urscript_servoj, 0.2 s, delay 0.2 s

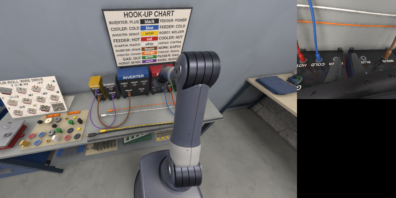R joints 5 34 84 16 43 -38, 597 -6 177, 35 16 -92, -38 92 1, 28. Torso joints 574. Base. Head -8 48. Camera 19 142 718, 66 -9 -74, -14 -99 0
servoj([0.0895, 0.5910, 1.4696, 0.2794, 0.7536, -0.6548])
rq_move(191)
set_torso([0.574])
set_base([0.000, 0.000, 0.0000])
set_head([-0.1400, 0.8368])

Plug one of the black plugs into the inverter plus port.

servoj([-0.0837, 0.5261, 1.6115, 0.3364, 0.6914, -0.7549])
rq_move(184)
set_base([0.000, 0.000, -0.0001])
